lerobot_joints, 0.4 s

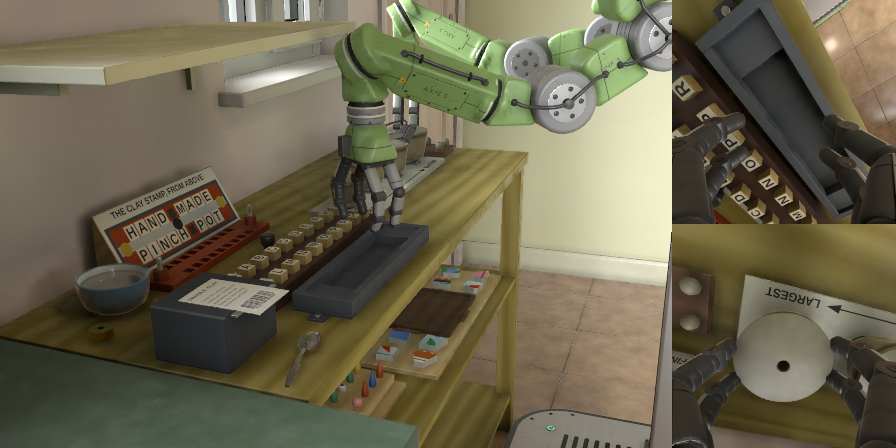R joints 8 -2 63 52 119 150 6, 531 -258 96, 0 0 -100, -26 96 0, 86, tips 19 -51 146, 18 51 146, -18 50 147, -18 -52 146. L joints 28 -37 84 65 122 145 59, 383 358 79, 0 0 -100, -82 57 0, 73, tips 19 45 146, 18 -44 147, -18 -44 146, -18 45 146. Torso joints 691. Base. Camera -61 1462 453, 39 -87 -31, -91 -40 -3
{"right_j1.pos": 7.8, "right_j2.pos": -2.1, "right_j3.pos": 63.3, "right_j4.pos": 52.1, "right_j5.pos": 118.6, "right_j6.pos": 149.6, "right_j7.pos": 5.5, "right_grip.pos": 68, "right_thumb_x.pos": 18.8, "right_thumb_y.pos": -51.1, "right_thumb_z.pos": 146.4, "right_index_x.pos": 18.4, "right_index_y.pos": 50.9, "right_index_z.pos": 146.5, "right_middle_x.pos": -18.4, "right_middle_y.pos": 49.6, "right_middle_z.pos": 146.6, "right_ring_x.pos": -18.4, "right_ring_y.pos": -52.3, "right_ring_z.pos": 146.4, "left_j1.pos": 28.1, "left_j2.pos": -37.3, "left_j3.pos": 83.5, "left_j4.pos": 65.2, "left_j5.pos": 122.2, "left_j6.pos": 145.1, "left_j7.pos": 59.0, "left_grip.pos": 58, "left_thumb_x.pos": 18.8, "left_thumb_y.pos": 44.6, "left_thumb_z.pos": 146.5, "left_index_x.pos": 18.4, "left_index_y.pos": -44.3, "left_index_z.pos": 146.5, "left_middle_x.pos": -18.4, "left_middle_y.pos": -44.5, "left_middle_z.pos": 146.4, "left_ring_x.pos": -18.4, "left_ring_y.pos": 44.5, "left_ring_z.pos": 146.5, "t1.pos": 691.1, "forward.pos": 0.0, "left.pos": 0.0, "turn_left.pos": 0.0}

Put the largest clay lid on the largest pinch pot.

{"right_j1.pos": 7.8, "right_j2.pos": -2.2, "right_j3.pos": 63.7, "right_j4.pos": 52.0, "right_j5.pos": 118.4, "right_j6.pos": 149.8, "right_j7.pos": 5.3, "right_grip.pos": 74, "right_thumb_x.pos": 18.9, "right_thumb_y.pos": -55.8, "right_thumb_z.pos": 146.4, "right_index_x.pos": 18.4, "right_index_y.pos": 55.5, "right_index_z.pos": 146.5, "right_middle_x.pos": -18.4, "right_middle_y.pos": 54.7, "right_middle_z.pos": 146.6, "right_ring_x.pos": -18.4, "right_ring_y.pos": -57.0, "right_ring_z.pos": 146.4, "left_j1.pos": 28.1, "left_j2.pos": -37.3, "left_j3.pos": 83.5, "left_j4.pos": 65.2, "left_j5.pos": 122.2, "left_j6.pos": 145.2, "left_j7.pos": 59.0, "left_grip.pos": 59, "left_thumb_x.pos": 18.8, "left_thumb_y.pos": 44.2, "left_thumb_z.pos": 146.5, "left_index_x.pos": 18.4, "left_index_y.pos": -44.6, "left_index_z.pos": 146.5, "left_middle_x.pos": -18.4, "left_middle_y.pos": -44.5, "left_middle_z.pos": 146.4, "left_ring_x.pos": -18.4, "left_ring_y.pos": 44.8, "left_ring_z.pos": 146.5, "t1.pos": 691.0, "forward.pos": 0.1, "left.pos": -0.1, "turn_left.pos": 0.0}
